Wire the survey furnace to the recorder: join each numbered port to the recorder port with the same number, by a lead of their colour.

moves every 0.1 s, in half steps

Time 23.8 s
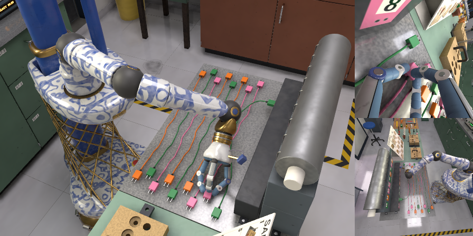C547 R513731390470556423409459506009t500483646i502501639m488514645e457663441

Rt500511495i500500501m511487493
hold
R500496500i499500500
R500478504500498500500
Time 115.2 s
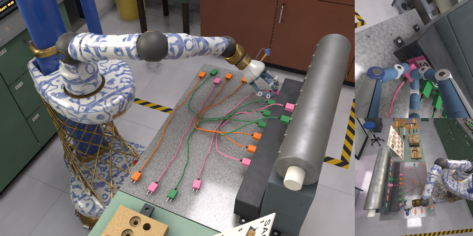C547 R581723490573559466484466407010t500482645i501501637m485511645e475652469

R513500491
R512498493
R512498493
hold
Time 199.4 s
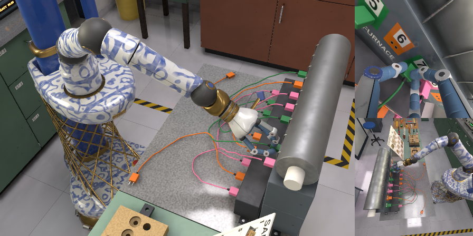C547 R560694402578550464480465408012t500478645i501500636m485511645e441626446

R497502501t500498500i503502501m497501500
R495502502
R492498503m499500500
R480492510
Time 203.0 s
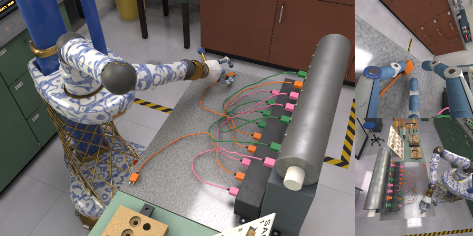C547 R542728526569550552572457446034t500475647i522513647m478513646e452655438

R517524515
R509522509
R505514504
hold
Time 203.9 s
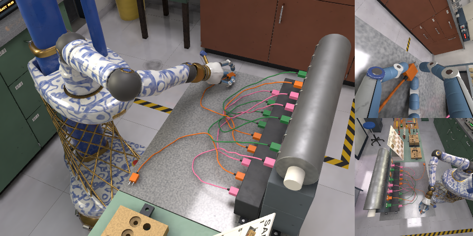C547 R544731527571549551571456444025t500480647i517510646m482512647e455663439

Rt500510495i487492493m514490492
Rt500505497i493496497m508493495
Rt500506498i497498499
Rm504492497
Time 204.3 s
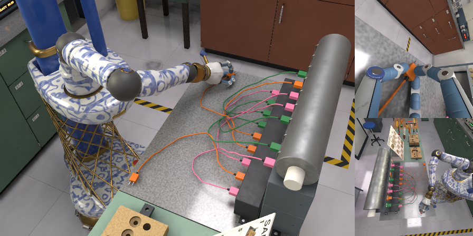C547 R544731527571549551571456444015t500480646i508505642m486512645e455663439

hold
Rm503491497
hold
R500496500
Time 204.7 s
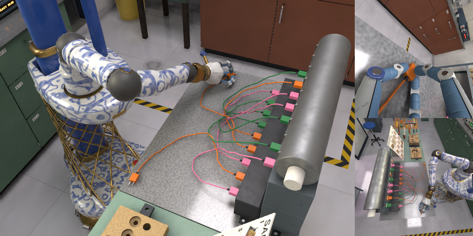C547 R544731527571549551571456444016t500480646i508505642m485511645e455663439

R496478498500502500500
R492452494500504500500
R487418489502512501500
R482396482502522501500
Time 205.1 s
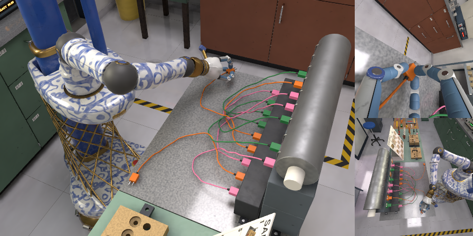C547 R542721526573548549568457441016t500480646i508505642m485511645e452653439

R480398455502530501500t500508497i499500500m505490497
R483416419503532499500t500510496i497498499m508489496e429426486
R487444389503530499500t500511495i495497497m510488494e419456470
R490470373503526499500t500512494i494496496m513486491
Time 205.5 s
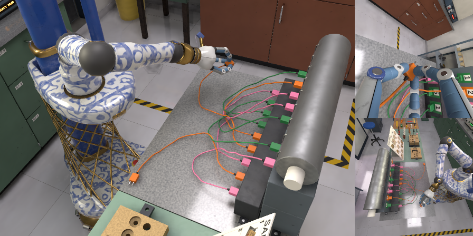C547 R539704510582548533554458427014t500481646i506503641m484511646e438636437

R493482368503524499500t500514494i494496496m515485490
R493486368502524501500t500512495i498499499m512486492
R493486366502524501500t500506497i506504504m505489496
R493486366502524501500
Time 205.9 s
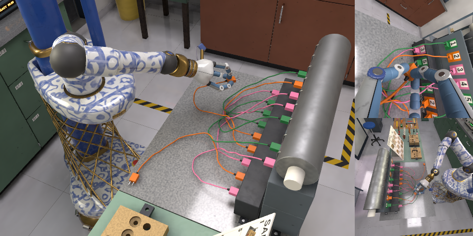C547 R537700481586548519540459418011t500481646i503501639m485512646e422633431

R493486368503524499500m503489496
R493484368501524498500
R493484368500526500500
R493486366502526501500
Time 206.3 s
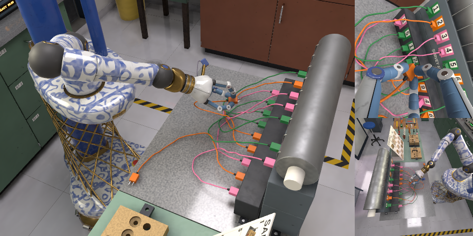C547 R535697452588547504525460412017t500481646i508505642m482510646e410630430

R494486369502524501500t500506498m507492496
R493486368502524501500m508492496
R493484368500524500500t500507497i499499499m509491495
R493484366500526500500t500507498i501500500m508492496
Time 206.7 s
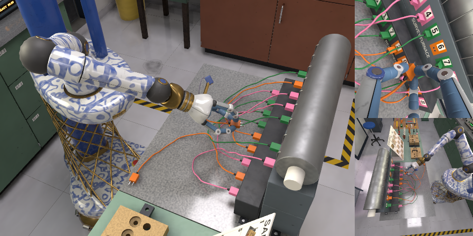C547 R533694424587548489510462408017t500480646i508505642m482510646e406628432

R494486369503524499500t500508497i499500499m508491495
R494486369503524499500
R495488371500524500500t500509496i497499499m510490494
R503490382500524500500t500511495i496497498m513489493
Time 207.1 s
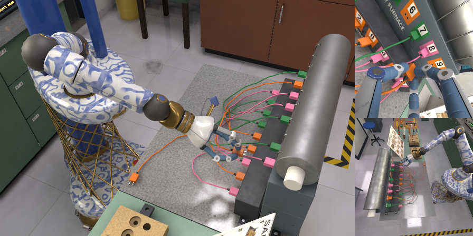C547 R532691395584548476494463407016t500481646i507504641m483510646e409627432

R522502413500520500500t500512494i495496497m515488491
R537514442500518500500t500514494i494496496m516486490
R540516468500512500500t500515493i494497496m516484489
R532510484500506500500m515483489
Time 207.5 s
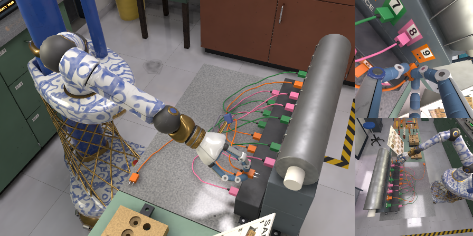C547 R538693381581548466483464408010t500482645i502501638m486512645e420629433

R518504495i497498498m515482489
R507502499t500509496i503502502m508485494
R502500501500502500500m508485493
hold
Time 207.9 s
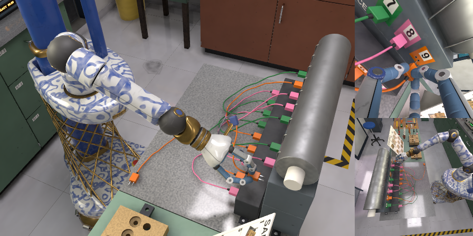C547 R540693380581548465482464408011t500481646i503502639m485511646e423630434

Rt500507497i506503503m503489496
R500500500499500502500m503490497
R503502499500498504500
R505502498498494508500t500507497m506491496
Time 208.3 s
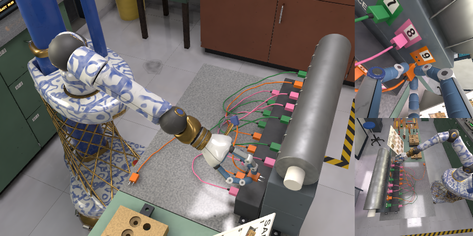C547 R540694380580549465483464408017t500481646i508504642m482510646e424629435

R509500500498494508500
R507498499498496508500
R508500497
R512498494
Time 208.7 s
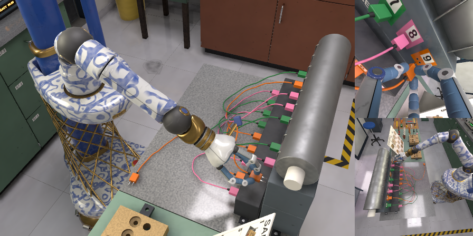C547 R542694380579553468488462408017t500481646i508505642m482510646e430627438

R513500495
R512500494
R512500494
R512500493500500500500t500506497m508492495
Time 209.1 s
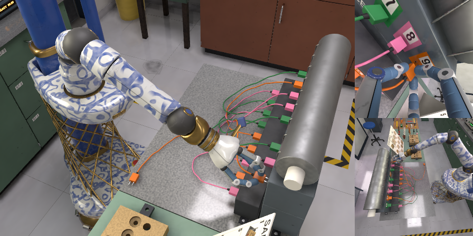C547 R544694379578553468488462408017t500481646i509505642m482509646e433628439

R515502492t500508497i498499499m510491495
R514502494t500511495i496498497m511490494
R512502494t500513494i494497496m513489493
R512500494t500514493i493496496m514488492
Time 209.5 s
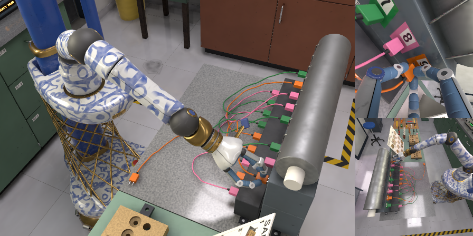C547 R546694378578553468488462408014t500480646i505503640m483509645e435629440

R514502494t500515493i494496497m516487491e517506506
R514502494t500516493i495497497m517486490
R514502494
R512502494i499500500
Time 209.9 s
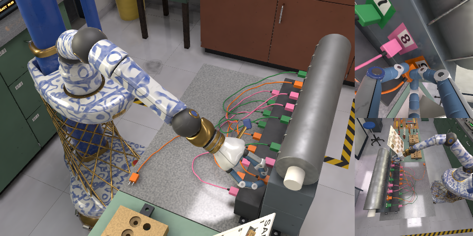C547 R547694377578553468488462408010t500481645i500499637m484510645e438629441

hold
hold
R506502496t500512495m513489493
R503502499t500504498m505496498
Rt500499500i501500500m499500500
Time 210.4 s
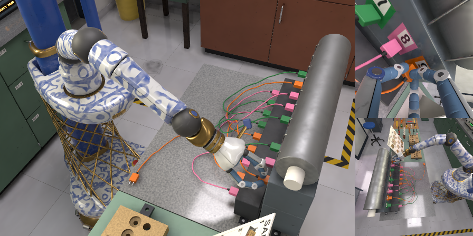C547 R547694377578553468488462408010t500481645i500500637m484510645e437629441

R503502499t500499500i501500500m499500500
R500502500t500498500i502501500m499500500
R497502501t500498500i503502500m498500500
R494500504t500497500i503502500m497501500
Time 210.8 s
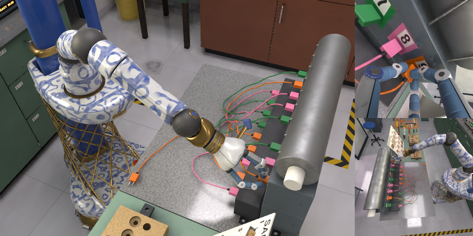C547 R547694377578553468488462408014t500478646i501500637m482512646e437629440

R490500506
R479494512t500499500i503502501
R464486516500502500500i510506505
R442470528500512500500i511507506
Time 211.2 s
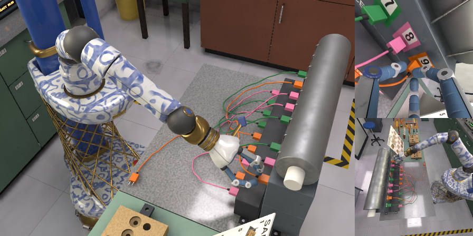C547 R543693379578553467487462408020t500476646i506503639m479513646e431626440

R423466541498524499500t500499501i512507507m499500501
R406492552494536495500i510506505
R397522557489546490500t500499501i507504503
R397536557488550488500t500499500i505503501
